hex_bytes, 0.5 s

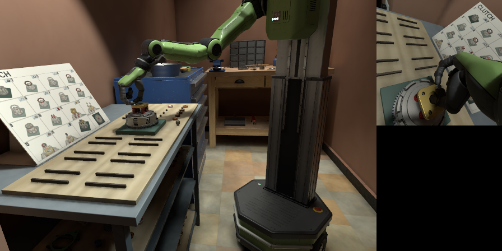R -215 190 856, 0 100 0, -85 0 -52, 0, tips 11 35 107, 25 52 108, 7 45 70, -10 41 63. Base. Camera 1121, -1 31 95, 100 5 0

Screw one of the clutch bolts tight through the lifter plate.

800800800800800800F1A8367A28107D4873816800800800800800800800800803
